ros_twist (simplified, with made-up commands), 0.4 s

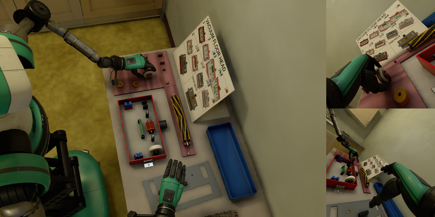R 481 -224 950, 32 56 -77, 36 68 64, 96, tips 15 -12 123, 21 106 124, 4 106 125, -13 107 122, -28 104 102. L 548 321 807, 52 -3 -85, -85 4 -52, 34, tips 15 -13 125, 15 -80 126, 6 -43 74, -10 -41 66, -21 -39 59. Base. Camera 295 -560 2171, 17 44 -88, 96 -27 5

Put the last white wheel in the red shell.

right_twist: {linear: {x: 0.000, y: 0.000, z: 0.000}, angular: {x: 0.00, y: 0.00, z: 0.00}}
right_gripper: {position: 0.096}
right_thumb: {thumb_x: 0.000, thumb_y: 0.000, thumb_z: 0.000}
right_index: {index_x: 0.000, index_y: 0.000, index_z: 0.000}
right_middle: {middle_x: 0.000, middle_y: 0.000, middle_z: 0.000}
right_ring: {ring_x: 0.000, ring_y: 0.000, ring_z: 0.000}
right_little: {little_x: 0.000, little_y: 0.000, little_z: 0.000}
left_twist: {linear: {x: 0.000, y: 0.000, z: 0.000}, angular: {x: 0.00, y: 0.00, z: 0.00}}
left_gripper: {position: 0.017}
left_thumb: {thumb_x: 0.002, thumb_y: -0.027, thumb_z: -0.003}
left_index: {index_x: 0.002, index_y: 0.024, index_z: -0.005}
left_middle: {middle_x: 0.000, middle_y: 0.000, middle_z: -0.006}
left_ring: {ring_x: 0.000, ring_y: 0.000, ring_z: -0.008}
left_little: {little_x: 0.001, little_y: 0.000, little_z: -0.005}
cmd_vel: {linear: {x: 0.000, y: 0.000}, angular: {z: 0.000}}
